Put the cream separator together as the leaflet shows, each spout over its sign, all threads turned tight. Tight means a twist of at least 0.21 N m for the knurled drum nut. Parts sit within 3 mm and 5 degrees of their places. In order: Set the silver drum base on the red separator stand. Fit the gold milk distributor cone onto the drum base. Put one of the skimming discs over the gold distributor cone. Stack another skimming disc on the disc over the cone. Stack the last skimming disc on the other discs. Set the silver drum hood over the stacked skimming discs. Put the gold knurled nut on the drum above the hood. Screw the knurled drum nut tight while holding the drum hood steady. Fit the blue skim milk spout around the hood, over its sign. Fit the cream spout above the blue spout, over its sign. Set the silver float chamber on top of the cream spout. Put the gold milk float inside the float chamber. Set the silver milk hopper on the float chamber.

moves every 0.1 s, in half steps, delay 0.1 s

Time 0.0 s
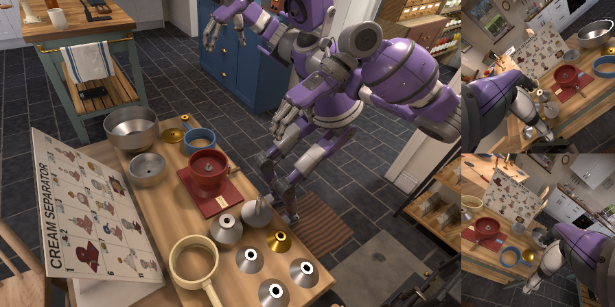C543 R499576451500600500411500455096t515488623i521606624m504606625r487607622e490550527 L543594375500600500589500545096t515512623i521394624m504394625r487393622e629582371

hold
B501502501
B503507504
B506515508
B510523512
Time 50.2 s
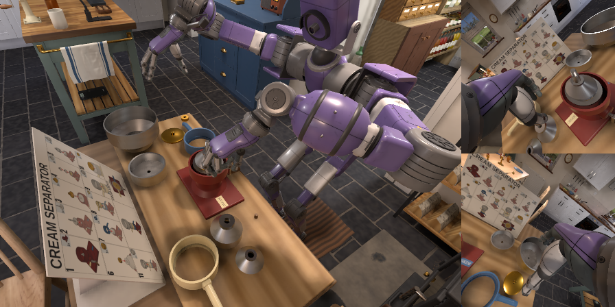C543 R453594436500600500412500453096t515488623i521606624m504606625r487607622e482580515 L502620356497600497595504532040t515480624i523425625m507426625r490459566e594582333

L544560418503474500500e556524492
L543558420503474500500e550520497
L541558418502474497500e547518498
L541560418502476497500
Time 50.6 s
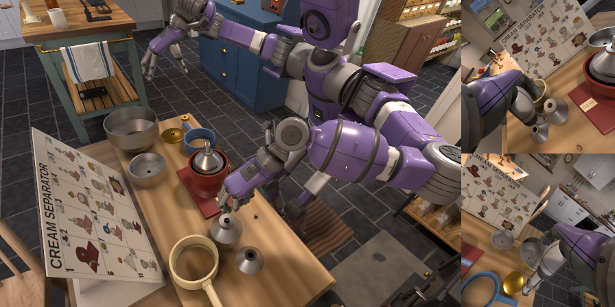C543 R453594436500600500412500453096t515488623i521606624m504606625r487607622e482580515 L511632339498600498587502549040t515480624i523425625m507426625r490459566e606588331

L538558426501478498500
L533558435501480498500
L521554458500488500500
L510550480500494500500
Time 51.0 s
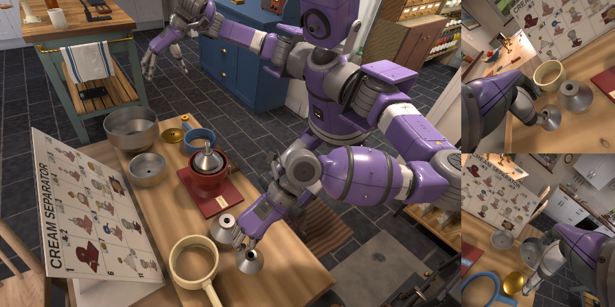C543 R453594436500600500412500453096t515488623i521606624m504606625r487607622e482580515 L518644324500600500578500562040t515480624i523425625m507426625r490459566e613593331

L504532495
hold
hold
hold
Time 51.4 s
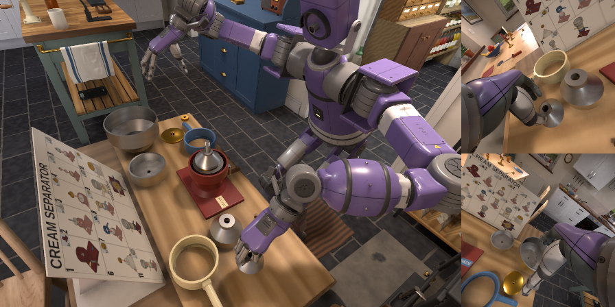C543 R453594436500600500412500453096t515488623i521606624m504606625r487607622e482580515 L520651321500600500577500564040t515480624i523425625m507426625r490459566e614595331

hold
L500516500
L500532500
L500536500
L500526500t500497500i500502500m500503500
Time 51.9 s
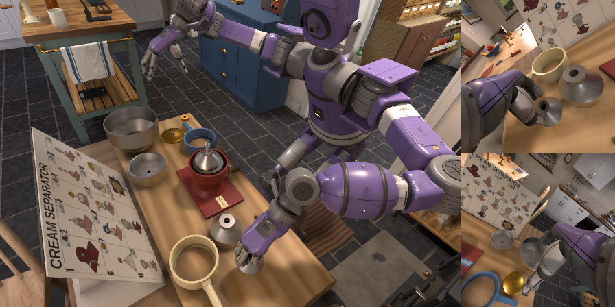C543 R453594436500600500412500453096t515488623i521606624m504606625r487607622e482580515 L520655321500600500577500564040t515480624i523425625m507426625r490459566e614596331

L500516500t500494500i500504500m500505500
L500508500i500504500
Lt500495500i500504500m500505500
Lt500496500i500504500m500505500
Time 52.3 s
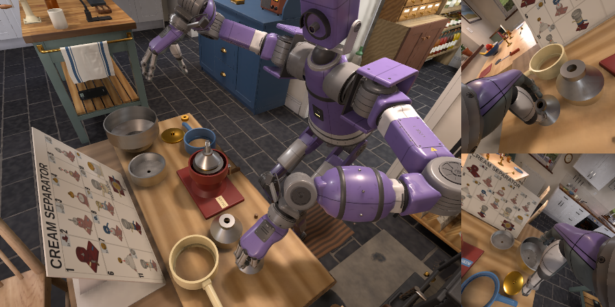C543 R453594436500600500412500453096t515488623i521606624m504606625r487607622e482580515 L520658321500600500577500564031t515475624i523429625m507430625r490459566e614597331

Lt500496500i500504500m500505500
L500500500t500501500i500504500m500499500
Li500504500
Li500504500
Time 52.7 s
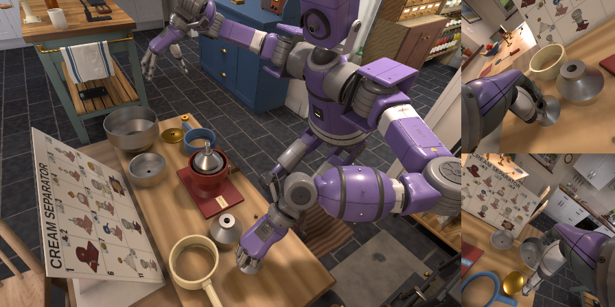C543 R453594436500600500412500453096t515488623i521606624m504606625r487607622e482580515 L520658321500600500577500564027t515475625i523434625m507432626r490459566e614597331

Lt500497500i501500500m500501500
Lt501492498i500501499m500504499r500500499
Lr500500497
Lt501493499i499503499m500504499
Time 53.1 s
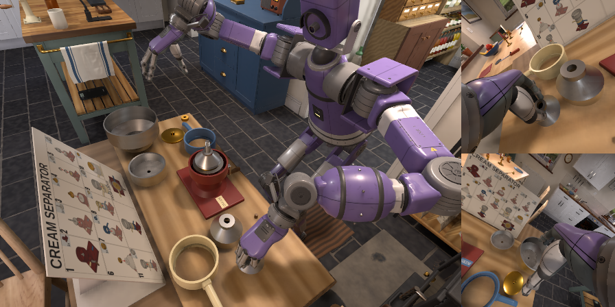C543 R453594436500600500412500453096t515488623i521606624m504606625r487607622e482580515 L520658321500600500577500564025t515474624i524435625m507432625r490459566e614597331

Lr500500497
Lt500492498i499504499m499505498r500500497
Lt501491498
L500498500r500500497
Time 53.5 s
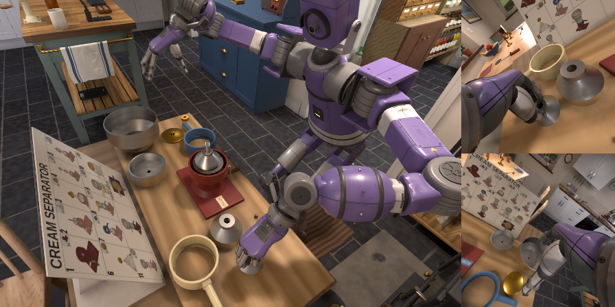C543 R453594436500600500412500453096t515488623i521606624m504606625r487607622e482580515 L520658321500600500577500564024t515473624i523435625m506433625r490459562e614597331

L500490500r500500497
L499468502
L496440505t500492498i500505499r500499497
L493412512500504500500e498468499
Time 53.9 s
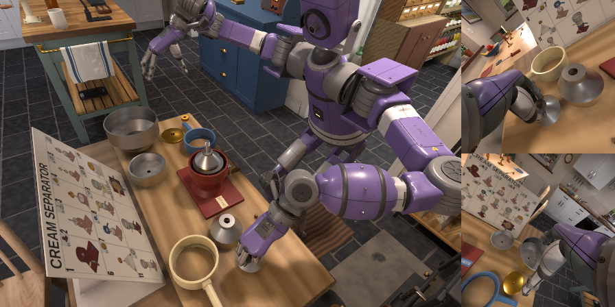C543 R453594436500600500412500453096t515488623i521606624m504606625r487607622e482580515 L520654321500600500577500564023t515472624i523435625m506434624r490459558e614597331

L488398523500508500500e493462500
L480396540500512500500r500499499e483462500
L471400556500516500500
L465418566501520498500
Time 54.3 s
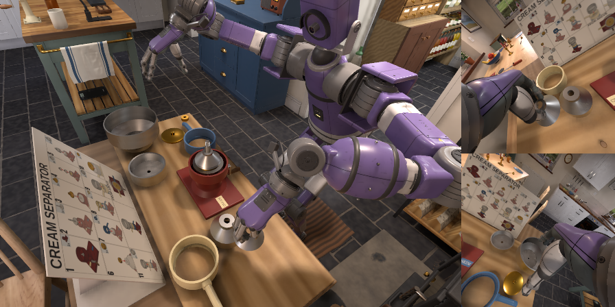C543 R453594436500600500412499453096t515488623i521606624m504606625r487607622e482580515 L517633327500600500581500559023t514472624i524435625m506434624r490458556e612590331

L457424578500524500500
L454438585500528500500
L452444591500530500500e441468508
L453450592501528498500e439466512
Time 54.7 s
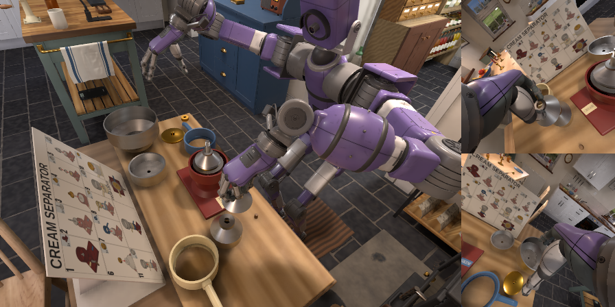C543 R453594436500600500412500453096t515488623i521606624m504606625r487607622e482580515 L508619344500600500590500544023t514472624i524435625m506434624r490458556e603584332

L453452592500528500500e435466517
L451450593502528501500e433470520
L452452591502528501500e436472522
L452450591502528501500e431470529
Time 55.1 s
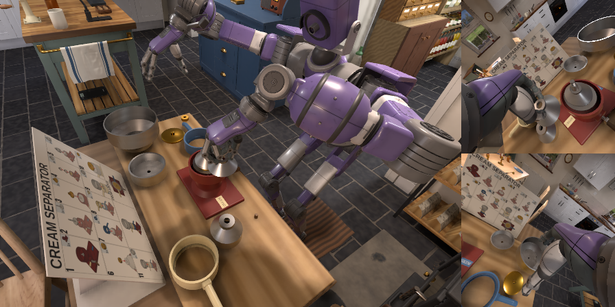C543 R453594436500600500412500453096t515488623i521606624m504606625r487607622e482580515 L498608363500600500597500525023t514472624i524435625m506434624r490458556e590577335

L455456586500528500500e438474529
L464474568500522500500e448484526
L474494548502516501500e464494518
L486518525
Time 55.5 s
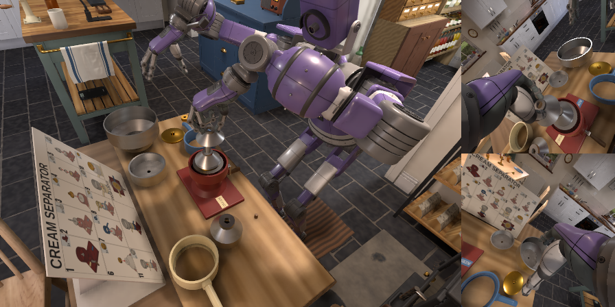C543 R453594436500600500412500453096t515488623i521606624m504606625r487607622e482580515 L490601379500600500600500508023t514472624i524435625m506434624r490458556e577572341

L494534511
L499528502500500500500
L500512500
hold
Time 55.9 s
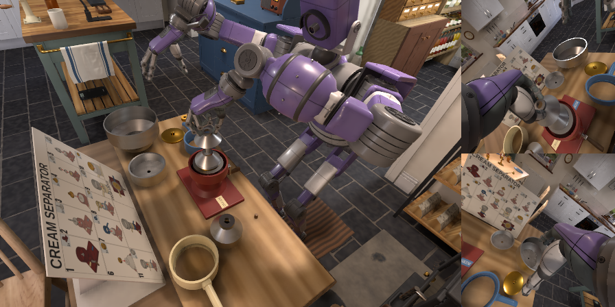C543 R453594436500600500412500453096t515488623i521606624m504606625r487607622e482580515 L488606381500600500600500505023t514472624i524435625m506434624r490458556e574574341

Lt502492499i498505499m501503500r499499500
L501502498
L500514500495500504500
L502530501491500508500
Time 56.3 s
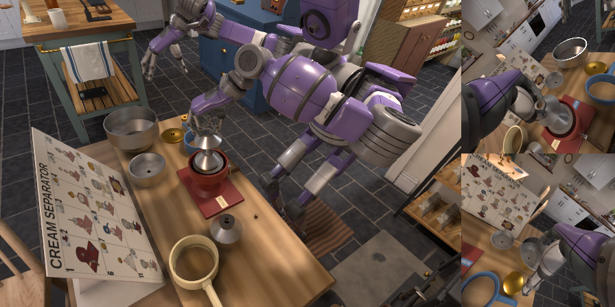C543 R453594436500600500412500453096t515488623i521606624m504606625r487607622e482580515 L489606381500600500600500505023t515472625i523435625m507434625r489457556e574574341

L502542501492500507500
L502548501496500505500
L499550502
L500546500
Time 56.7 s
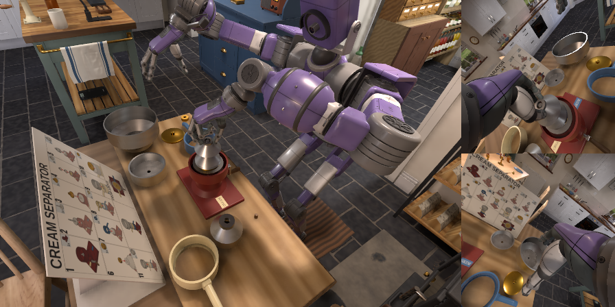C543 R453594436500600500412500453096t515488623i521606624m504606625r487607622e482580515 L489615381495600495600505505023t515472625i523435625m507434625r489457556e575578340

L500536500e502510497
L500524500t500494498i500504499m500502499
L500514500t500498500i500501500m500501500
L500508500498500499500t500501500i500499500m500499500
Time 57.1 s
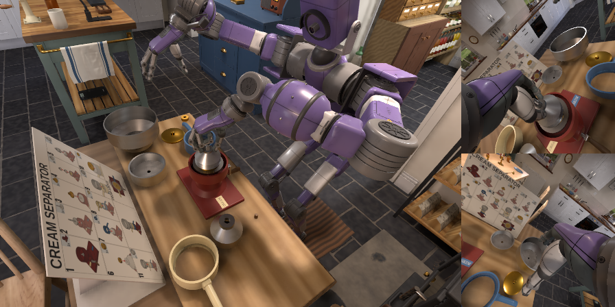C543 R453594436500600500412500453096t515488623i521606624m504606625r487607622e482580515 L488622382495600495600505505023t515472624i523435625m507434625r489457556e576581339

Lt500501500i500498500m500498500
Lt500502500i500498500m500498500
Lt500502500i500497500m500497500
Lt501505500i500496500m500496500r500501501
Lm500497500r500501505
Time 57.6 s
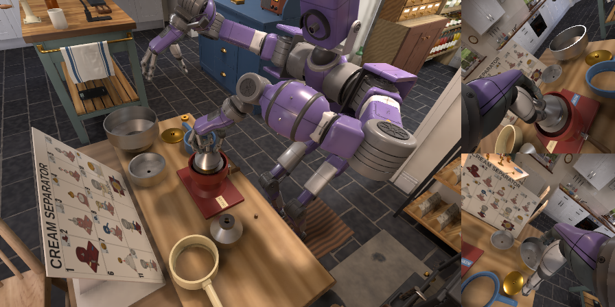C543 R453594436500600500412500453096t515488623i521606624m504606625r487607622e482580515 L489623382496600495600505505028t514475625i524432625m507431625r489457556e575581339

Lt500502500
L500496500i500499500r501501505
L501476498r501501505
L502454497t500502500i500498500m500498500
